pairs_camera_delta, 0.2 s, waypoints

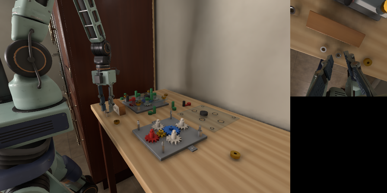R -189 53 743, 3 96 27, 93 8 -37, 33. Base. Camera 332, -4 -95 -32

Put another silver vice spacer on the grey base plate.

position x=+1 y=+15 z=+4 rotation rx=+0.1 ry=+0.0 rz=-0.1 | base forward=+0 left=+0 turn_left=+0.0
